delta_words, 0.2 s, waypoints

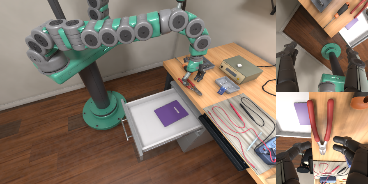R 292 536 501, 10 98 -18, 88 0 47, 53, tips 0 -36 133, 12 34 134, -12 34 134. L 226 303 811, 0 100 0, -44 0 -90, 126, tips 0 75 145, 12 -74 147, -12 -74 147. Camera 841, -3 77 64, 100 4 0

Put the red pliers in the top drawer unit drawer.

R down 21 near 1 tipaway 0 open 1t500500500i500500500m500500500
